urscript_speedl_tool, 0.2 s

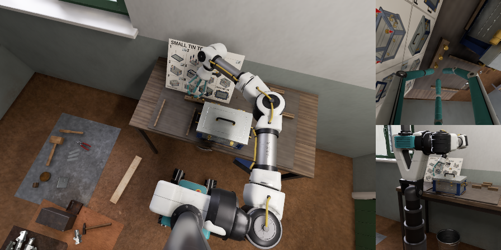R 28 947 564, -35 91 -20, -35 -32 -88, 26, tips 0 -20 199, 17 10 200, -17 10 200. Base. Camera 1050, 0 93 36, 100 0 0

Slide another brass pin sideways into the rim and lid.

speedl(in_tool([0.002, -0.007, 0.018, 0.00, 0.00, 0.00]), a=5)
rq_move(216)
set_thumb([0.000, 0.000, 0.000])
set_index([0.000, 0.000, 0.000])
set_middle([0.000, 0.000, 0.000])
set_base([0.000, 0.000, 0.00])
